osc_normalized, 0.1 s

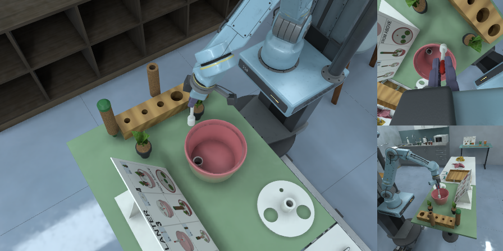R 570 113 263, 20 -17 -96, -64 -77 0, 9. Camera 882 530 1011, -30 -41 -86, -83 56 2

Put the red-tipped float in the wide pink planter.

[0.042, 0.121, 0.016, -0.002, 0.001, 0.048, 0.82]
